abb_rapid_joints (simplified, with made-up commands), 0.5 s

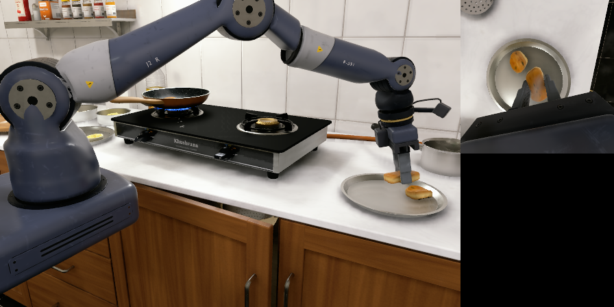R joints 41 74 32 -6 61 -156, 578 -481 935, 11 -21 -97, -89 -45 0, 30. Torso joints 590. Base. Camera -238 -602 1242, 76 56 -33, 58 -81 -1
MoveAbsJ [41.3,74.1,31.9,-5.7,61.4,-155.9], v10, fine, tool0;
g_MoveTo 30.1;
Set_torso [590.1];
Set_base [0.0,0.0,0.0];

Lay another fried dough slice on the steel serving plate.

MoveAbsJ [43.3,79.4,22.6,-5.6,65.1,-155.5], v80, fine, tool0;
g_MoveTo 29.4;
Set_base [0.0,0.1,0.0];
